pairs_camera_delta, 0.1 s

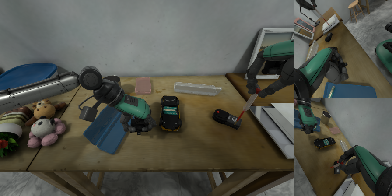R 261 -19 301, 4 73 68, -46 -59 67, 2, tips 15 38 124, 24 55 125, 6 56 125, -10 43 56, -22 42 51. L -25 107 423, 3 78 62, -100 4 0, 10, tips 18 -29 107, 18 -63 108, 7 -45 63, -11 -43 56, -22 -42 51. Base. Head 5 25. Camera 418, -2 -75 -67

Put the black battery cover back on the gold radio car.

R: position x=+0 y=+0 z=+0 grip=-2 thumb thumb_x=+2 thumb_y=+11 thumb_z=-3 index index_x=-2 index_y=-7 index_z=-2 middle middle_x=+0 middle_y=-4 middle_z=-2 ring ring_x=+0 ring_y=+0 ring_z=+0 little little_x=+1 little_y=-1 little_z=+1 | L: position x=+29 y=-20 z=+10 rotation rx=-3.7 ry=+2.7 rz=+2.3 grip=-10 thumb thumb_x=+0 thumb_y=-9 thumb_z=-5 index index_x=+2 index_y=+10 index_z=-5 middle middle_x=+0 middle_y=+0 middle_z=+0 ring ring_x=+0 ring_y=+0 ring_z=+0 little little_x=+1 little_y=+0 little_z=+0 | base forward=+0 left=+0 turn_left=+0.0 | head pan=-0.2 tilt=+0.0
